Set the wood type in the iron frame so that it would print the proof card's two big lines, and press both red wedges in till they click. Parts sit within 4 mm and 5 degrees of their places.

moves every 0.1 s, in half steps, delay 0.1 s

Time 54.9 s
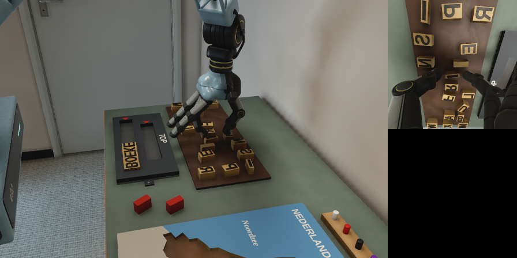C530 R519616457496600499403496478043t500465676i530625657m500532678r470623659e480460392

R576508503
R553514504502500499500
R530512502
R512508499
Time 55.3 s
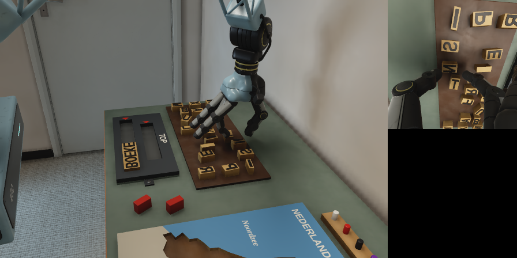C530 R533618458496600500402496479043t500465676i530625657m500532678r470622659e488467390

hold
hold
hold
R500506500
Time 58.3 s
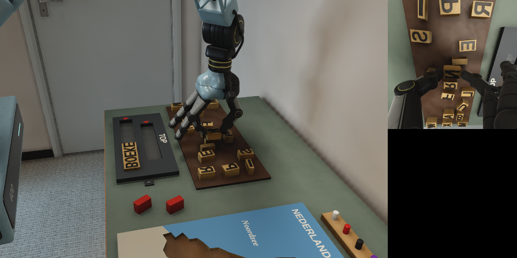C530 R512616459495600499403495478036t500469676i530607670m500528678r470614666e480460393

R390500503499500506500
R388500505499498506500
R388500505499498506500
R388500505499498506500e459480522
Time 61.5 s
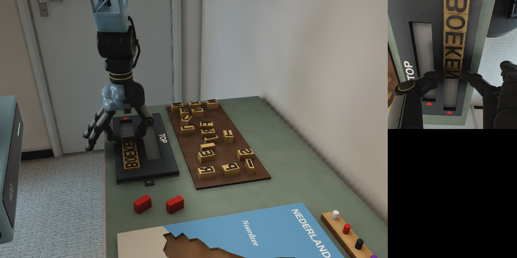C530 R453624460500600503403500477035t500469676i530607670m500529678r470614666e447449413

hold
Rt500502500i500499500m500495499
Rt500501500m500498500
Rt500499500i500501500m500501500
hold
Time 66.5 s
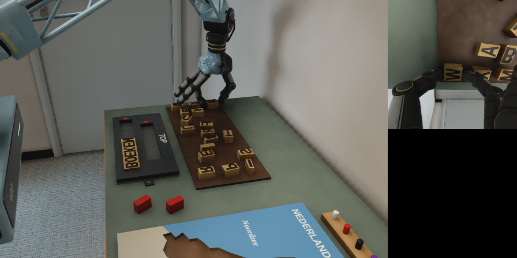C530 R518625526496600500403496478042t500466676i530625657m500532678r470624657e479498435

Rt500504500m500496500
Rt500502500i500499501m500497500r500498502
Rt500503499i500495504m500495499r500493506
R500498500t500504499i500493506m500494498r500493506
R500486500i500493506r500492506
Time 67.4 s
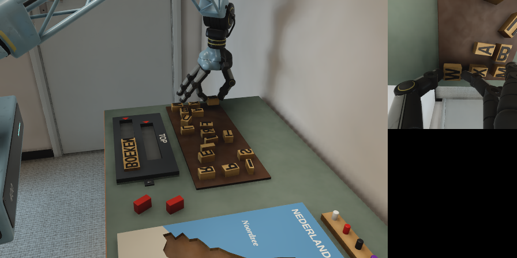C530 R518620526496600500403496478036t500469675i530613666m500529677r470612667e478495433

R452482457i500495503
R434492443499498503500
R424498435
R420500430499500506500i500497501r500499500
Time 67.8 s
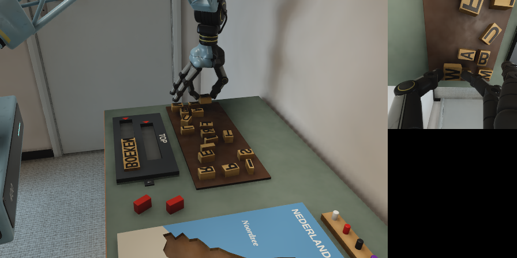C530 R509616518496600500403496477036t500469675i530608670m500529678r470607670e476484428

R418498430499500506500
R418498430497500507500
R418500430
R419500429497500507500
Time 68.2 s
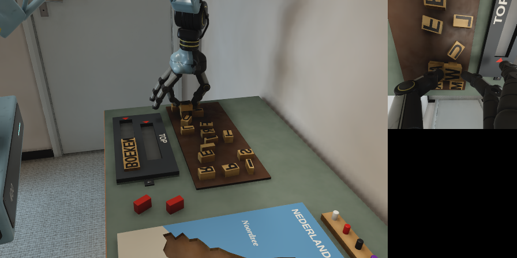C530 R492616504494600500403494477036t500469675i530605671m500529678r470605671e471471421

R419500429
R419500429499500506500e469456475
R416500431499500506500
R416500431497500507500
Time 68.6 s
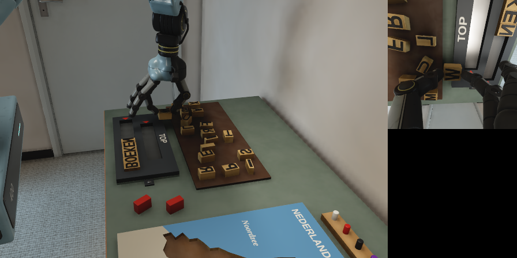C530 R475617489491600499403491477036t500469675i530605671m500529678r470606671e466461415

R420500430
R426500436498500504500
R434502443
R451508458
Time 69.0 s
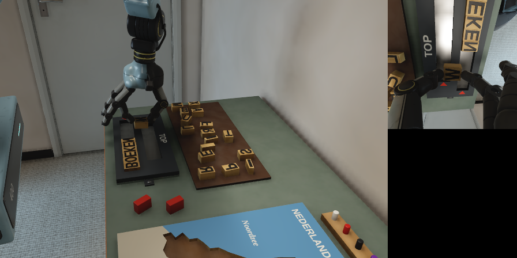C530 R459617475488599498403488477036t500469675i530605671m500529678r470606671e459454410

R467514472
R484510487
R496504493499500503500
hold
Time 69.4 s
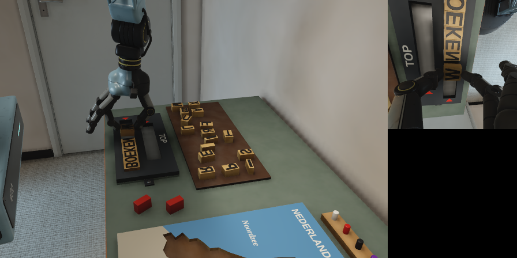C530 R451619468488599498403488477036t500469675i530605671m500529678r470606671e457452409

hold
R499508503497500499500
R499514503
R501518502
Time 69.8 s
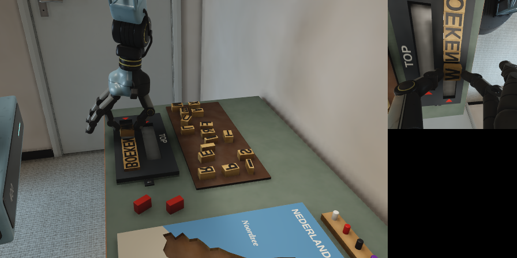C530 R451619468487599497403487477036t500469675i530605671m500529678r470606671e458452409

R500514500
R502508499
R503504501
R504502499
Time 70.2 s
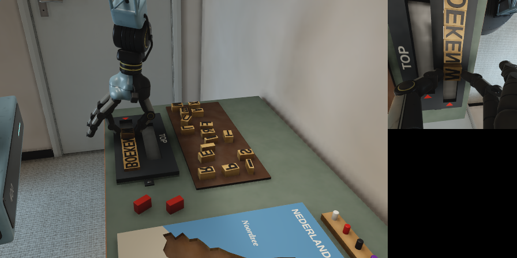C530 R451622468487599497403487478036t500469675i530605671m500529678r470606671e458454412

R502504499
R499504496501500494500
R498504494501500490500
R497504495503500486500
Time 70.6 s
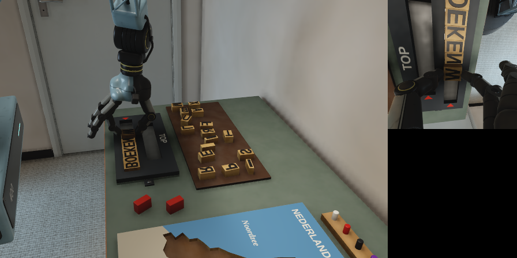C530 R452623468488599497403488478036t500469675i530605671m500529678r470606671e458454412

R497504495503500486500
R495504496504500488500
R496504498502500489500
hold
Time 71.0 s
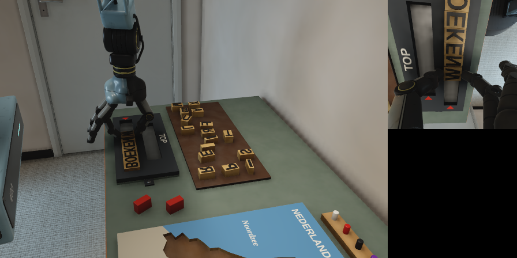C530 R451624467497600499403497477036t500470675i530605671m500529678r470606671e449452416

R499502498499500496500
hold
R500500500500500500500
hold
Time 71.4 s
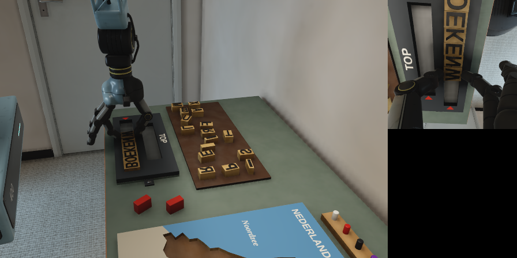C530 R451624467501600500403501477036t500470675i530605671m500529678r470606671e445451418

hold
Rt500502499m500496499
Rt500501500m500499500
Rt500499500m500501500
hold
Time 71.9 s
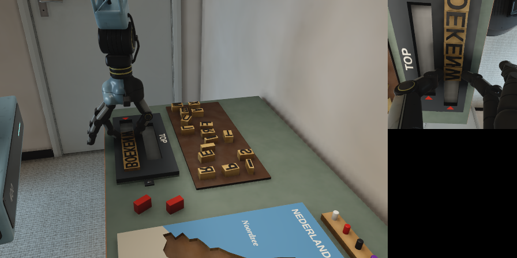C530 R451624467500600500403500478037t500469675i530605671m500530678r470606671e445451418

Rt500499500m500501500
Rt500499500m500501500
Rt500498500
R499488498m500502500
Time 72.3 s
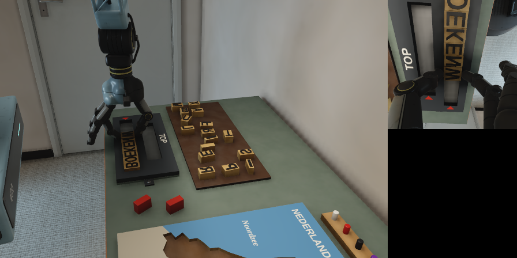C530 R451624467500600500403500478039t500468675i530605671m500531678r470606671e445451418

R502474499
R508464504500496500500t500499500i500507496m500501500r500507496
R518466509500492500500t500499500i500512493r500512492
R531476518500484500500i500513492r500513491
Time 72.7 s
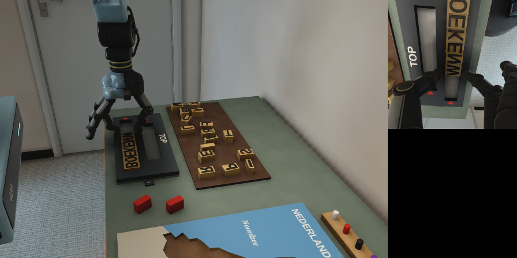C530 R452619468501600500403500476042t500467676i530609669m500532678r470609668e445448414

R540486521499476503500i500512491r500511492
R550494529499468503500r500508494e545518492
R557498532499462503500i500504496e547524495
R556500535501456502500i500505496r500502498
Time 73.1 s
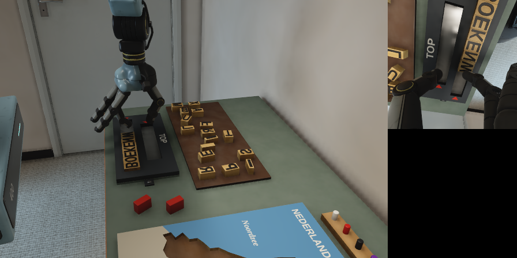C530 R461616473499600499409499458042t500466676i530621661m500532678r470623658e452449411

R560502532500456500500
R560500532500456500500
R559500535498456501500i500501499r500503497
R559500535498456501500
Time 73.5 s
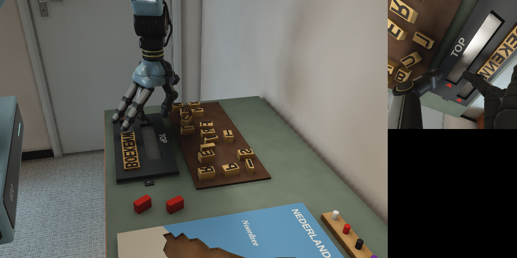C530 R473616480499600498427498432042t500466676i530625657m500532678r470622659e462456410

R561500534500458500500
R558500534500458500500
R557500532500460500500
R554502531500464500500
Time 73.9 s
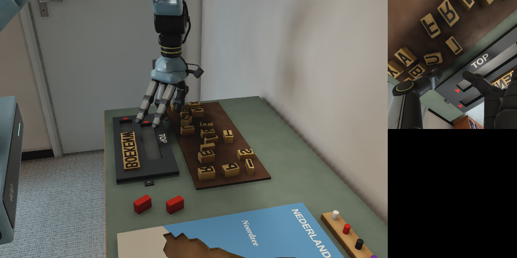C530 R485616487499600497452497412042t500466676i530625657m500532678r470622659e473463409

R548504528500472500500e541540497
R539510522500482500500e544542495
R530516516500492500500e542540491
R515510509e526524495
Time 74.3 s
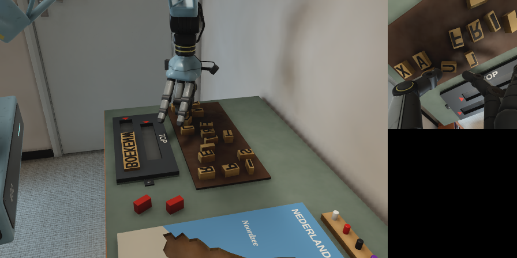C530 R494618493499600496468496405042t500466676i530625657m500532678r470622659e482472409

R505504504
hold
hold
R499508498
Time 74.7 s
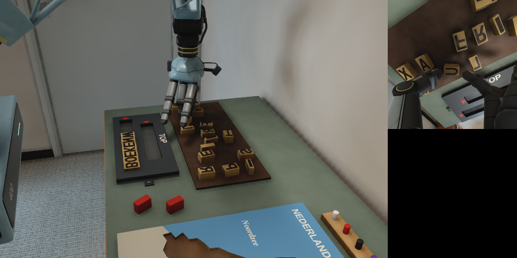C530 R496619493499600496468496405042t500466676i530625657m500532678r470622659e485475408

R498514497502498499500
R498520497
R499520498
R500520500
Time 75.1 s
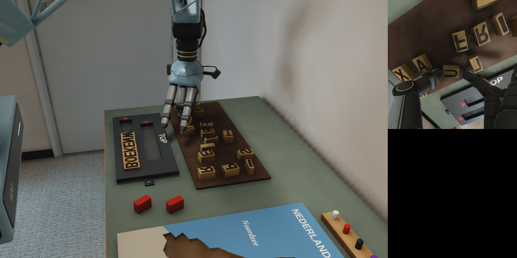C530 R495621493500600497469497405042t500466676i530625657m500532678r470622659e485476409

R500518500
R500510500
hold
hold
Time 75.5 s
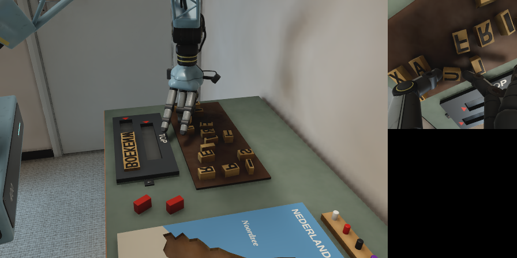C530 R495625493500600497469497405042t500466676i530625657m500532678r470622659e486478410

hold
Rt500503500m500497500r500502498
Rt500504500m500496500
Rm500496500
Ri500498502m500496500r500502498
Rt500503499i500494505m500495498r500498501
Rt500504499i500493506m500494498r500496503
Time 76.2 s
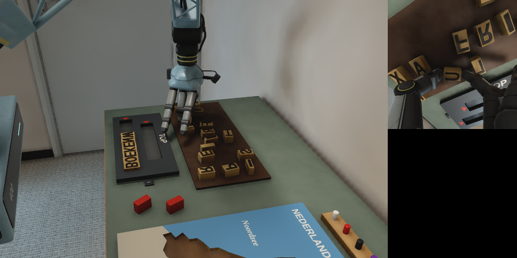C530 R495625493500600497469497405037t500469676i530624657m500530678r470621660e486478410

R500492500i500493506r500496503
R500478500i500492506m500495499r500499501
R496466498i500495504r500501499
R489462495
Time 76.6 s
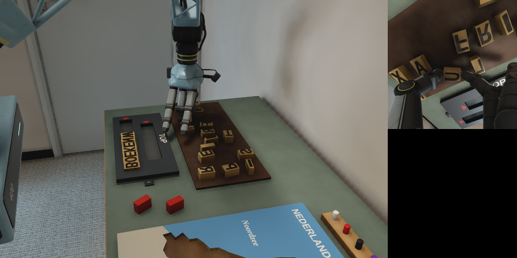C530 R495623493500600497469497405036t500469676i530616665m500529677r470612667e486477409

R476470489498504501500i500498502r500501499
R461482485498514501500i500499500r500497502
R452490482498524501500
R445494479497534502500
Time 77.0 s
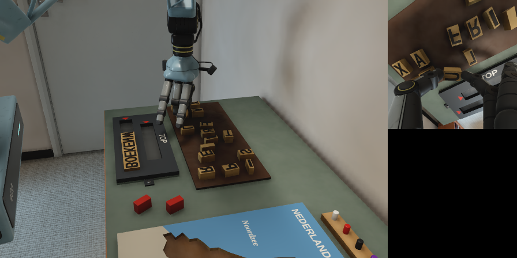C530 R491617491499600496465496406036t500469676i530611668m500529677r470614666e483471407

R444498477498542504500i500505497r500497502
R441500476498544504500
R441500476495546503500
R441500476495546503500
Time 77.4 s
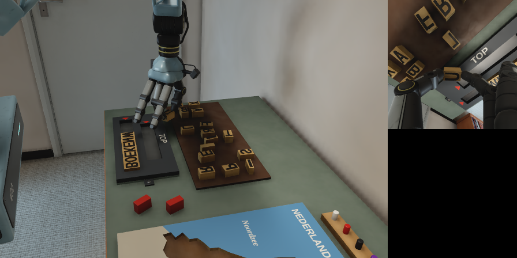C530 R479617487496600496441495419036t500469676i530610669m500529677r470610669e476465408

R442500478496546505500
R443498475498544504500
R440498475499544506500
R440500475499544506500
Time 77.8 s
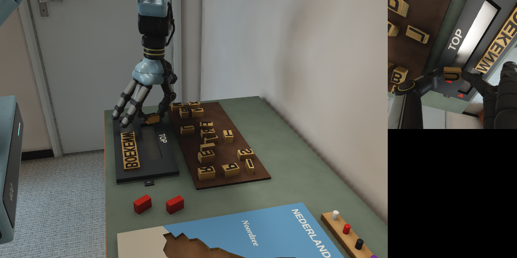C530 R467617482492600495418491443036t500469676i530611668m500529677r470609669e469460409

R446502476497542507500
R448502479498536504500
R453506480498526504500
R460510483499516503500
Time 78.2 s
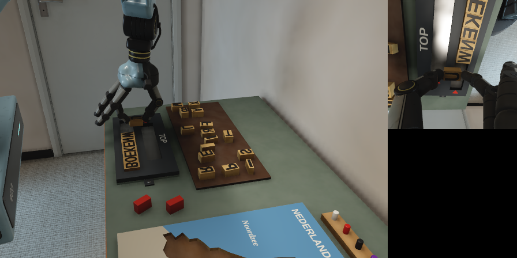C530 R456617477488599497405488470036t500469676i530611668m500529677r470609669e464456409

R475510488
R487506494
hold
hold
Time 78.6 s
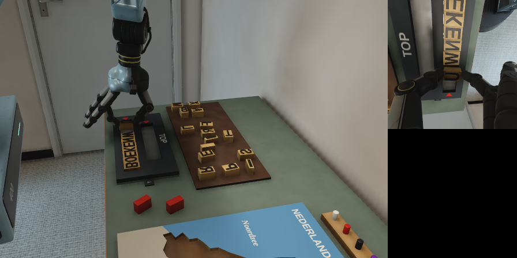C530 R450619474487599498404487477036t500469676i530611668m500529677r470609669e461455410

hold
R501510502502500499500
R501520502502498499500
R500522500502498499500
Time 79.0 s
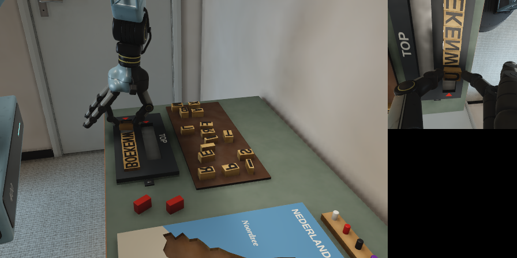C530 R450619474487599498404487477036t500469676i530611668m500529677r470609669e462455410

R500514500
R503506501
R506504501
hold
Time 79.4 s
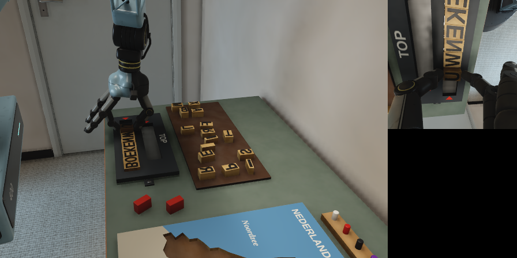C530 R450623475487599499404487476036t500469676i530611668m500529677r470609669e462457412

R502504499
R501504497501500494500
R498504494502500492500
R496504493502500489500
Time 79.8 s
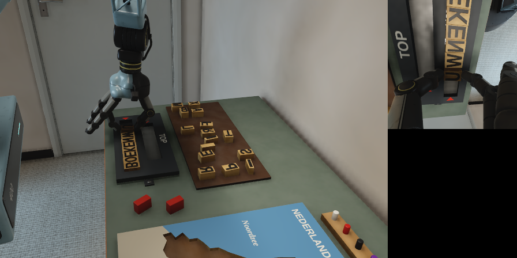C530 R450623475488599499404489476036t500470675i530611668m500530678r470609669e462457413

R497504492503500486500
R497506495503500486500
R496506498502500489500
hold
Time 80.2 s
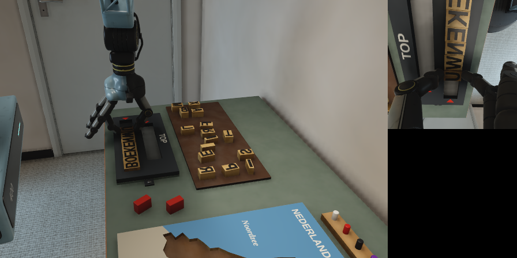C530 R450624473497600501403498476036t500470675i530611668m500530678r470609669e453454417

hold
R500502500500500500500
hold
Rt500502500i500502499m500496500r500499500
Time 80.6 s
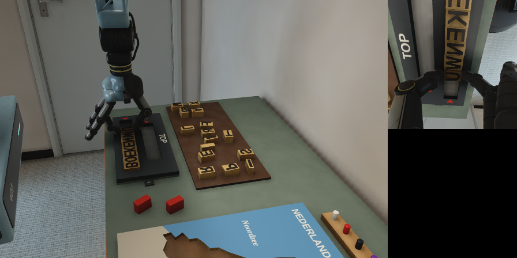C530 R450624473500600502403500476036t500470675i530611668m500529678r470609669e450453418

Rt500501500i500501500m500499500
Rt500499500m500501500r500501500
Ri500499501
Rt500499500m500501500
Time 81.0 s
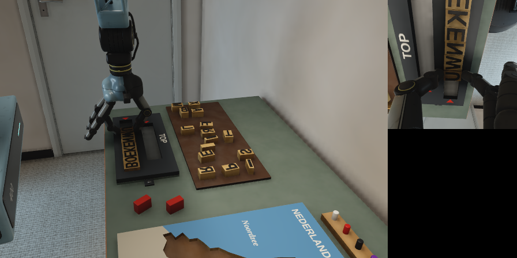C530 R450624473500600502403500476037t500469675i530612668m500530678r470609669e449453418

Rt500498500m500502500
R502500499
R502488499
R502472499500502500500e490484481
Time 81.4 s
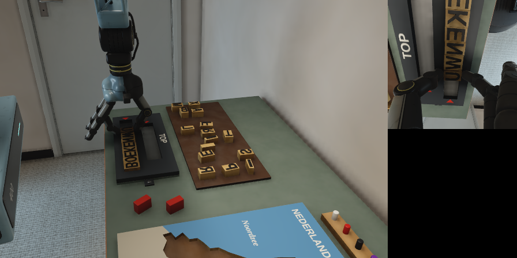C530 R450624473500600502403500476039t500468675i530611668m500531677r470610669e449453418

R511464498500508500500t500498500i500506496r500505496e491480475
R521466498500520500500i500509493
R539478501500540500500i500507494r500513490
R548488500501558502500i500505495r500513489
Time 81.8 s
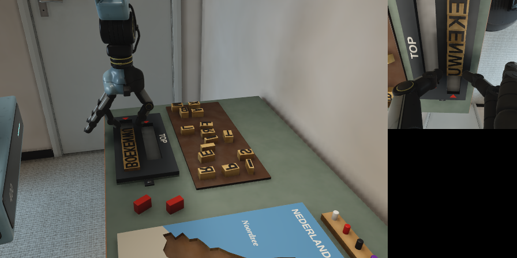C530 R452618473500600502402501482041t500467675i530615665m500532677r470610669e448449413

R552494499499576503500i500505496r500511491
R554496498499586503500i500508493r500508493
R552498499500590500500i500509492r500505496
R553500501500590500500i500505496r500505496
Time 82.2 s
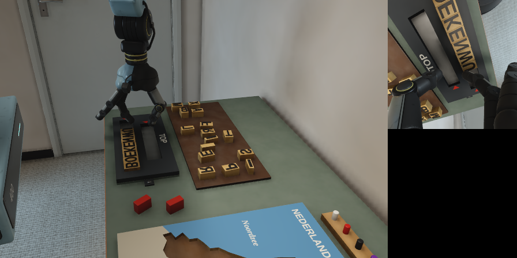C530 R462617473499600502405499532042t500466675i530619662m500532677r470621661e448449413

R552500499501590502500i500505496
R554500498503590501500i500503497e487504516
R554498498502588499500
R552498499500588500500i500502498
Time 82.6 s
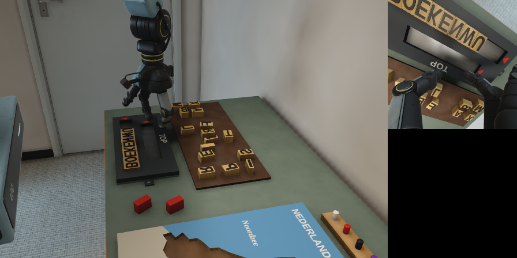C530 R473617473499600503444497583042t500466675i530624658m500532677r470623658e447450415

R555500500501590502500
R554500498503590501500
R552500499502590499500
R552500499502590499500
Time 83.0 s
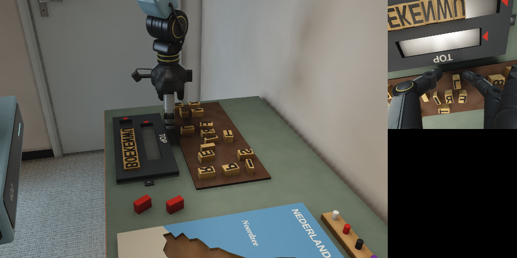C530 R484616473500600504506496600042t500466675i530623659m500532677r470623658e445452419

R553500501502590499500
R552498499502588499500
R552498499502588499500e478520539
R552500499502588499500e477524542
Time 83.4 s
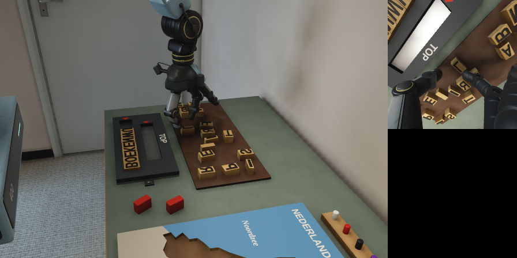C530 R495616473503600503565496576042t500466675i530623659m500532677r470623658e442454425

R553504501501578497500e487528538
R552506499499564498500e497528531
R548510500500542500500e508526523
R536514500502522499500
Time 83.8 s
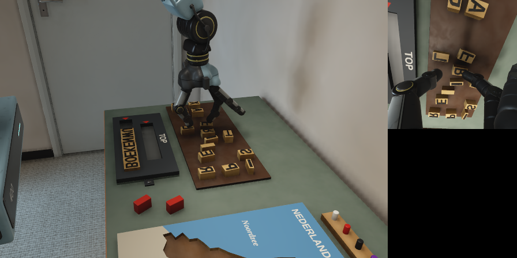C530 R506617473505600502596495529042t500466675i530623659m500532677r470623658e439460432

R521510498
hold
hold
hold
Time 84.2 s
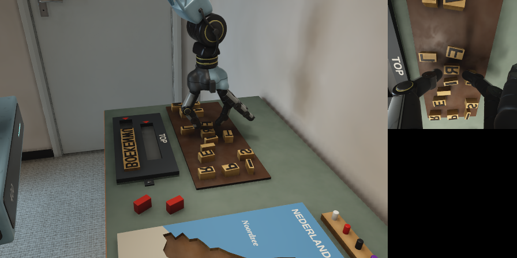C530 R511619473505600502598495519042t500466675i530623659m500532677r470623658e442463434

R499508498498500501500
R501516497
R501522497
R499522498
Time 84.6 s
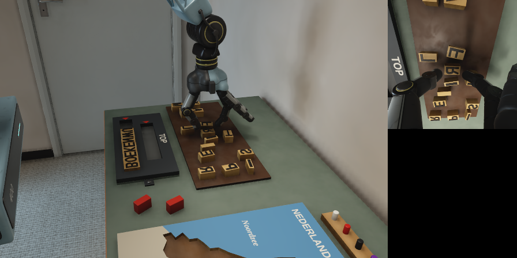C530 R511620473505600501598495520042t500466675i530623659m500532677r470623658e442464435

R499520498
R500518500
hold
hold
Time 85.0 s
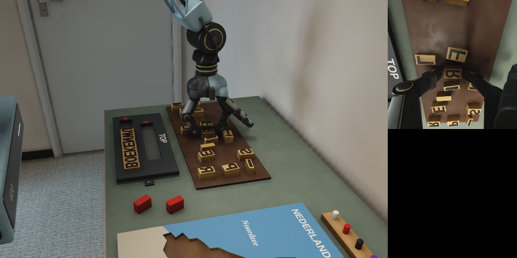C530 R511625473505600501598495520042t500466675i530623659m500532677r470623658e444466436

hold
hold
Rt500501501i500502498m500499501
R500500500t500504501m500496501
hold
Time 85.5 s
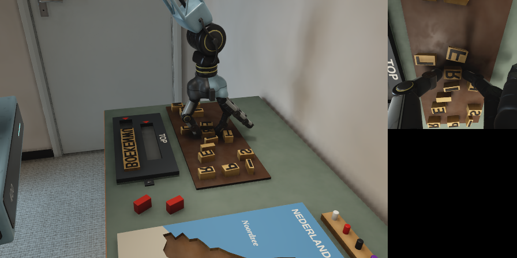C530 R511625473505600501598495520041t500466676i530623659m500532678r470623658e444466436

Rt500503499i500501499m500495499r500501499
R500498500t500504499i500498502m500493498r500497503
R500486500t500505499i500496503m500493498r500495505
R499472498i500495504r500494505
R493464500i500496503r500494504
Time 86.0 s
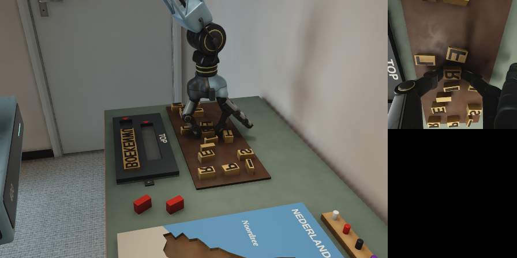C530 R511624473504600501598495520036t500469676i530619662m500528678r470621661e444466436

R485464503500496500500r500496503
R467474505499484498500i500501499
R454484506499468498500
R445494508500446500500
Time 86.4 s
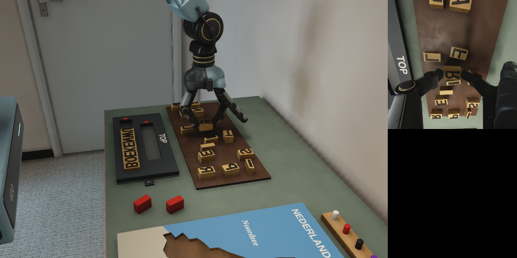C530 R508617474505600501597495524035t500469676i530612668m500529678r470611668e440461433

R449498507500428500500
R451500506502418499500
R449500507502414499500
R449500507502414499500
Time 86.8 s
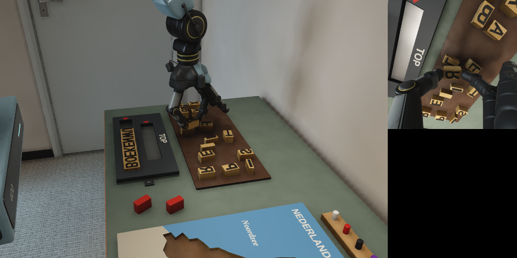C530 R497617475505600504576494565035t500469676i530610669m500529678r470611668e440456427

R451500506502414499500
R449498507504414499500e523484466
R451500506503414501500
R449500507503414501500
